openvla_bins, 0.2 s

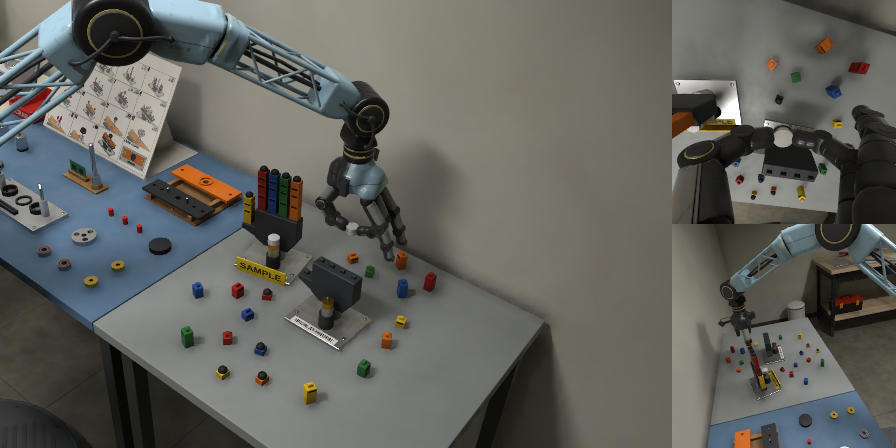R 35 14 1485, -5 82 58, 89 29 -34, 19, tips 0 -23 157, 30 97 176, 0 19 159, -30 95 176. Base. Camera 1022, 7 -81 -58

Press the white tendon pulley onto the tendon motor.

117 150 92 126 136 132 7 128 128 128 128 128 128 128 128 128 128 128 128 128 128 128
